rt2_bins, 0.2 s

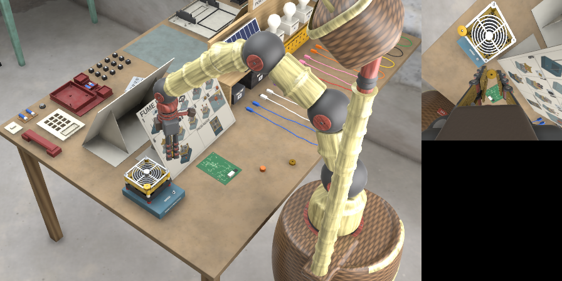R 630 84 988, 0 -1 -100, 84 -55 0, 22. Base. Camera -290 1011 2323, 44 -56 -70, -78 -62 0

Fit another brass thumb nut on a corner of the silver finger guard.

0 142 146 134 127 129 156 234 128 128 128
